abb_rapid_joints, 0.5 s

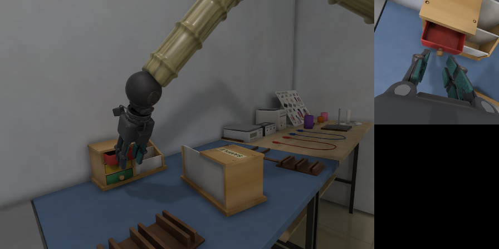R joints 125 -16 18 80 -58 -36 97, 915 52 118, 46 -25 -85, -47 -88 0, 40. Torso joints 619. Base. Camera 542 537 306, 35 -92 -16, -94 -34 -5
MoveAbsJ [124.5,-16.2,18.4,80.1,-58.0,-36.1,96.5], vmax, fine, tool0;
g_MoveTo 40.4;
Set_torso [619.3];
Set_base [0.0,0.0,0.0];

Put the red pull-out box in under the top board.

MoveAbsJ [121.4,-12.6,20.8,76.1,-61.8,-39.3,95.0], vmax, fine, tool0;
Set_torso [620.7];
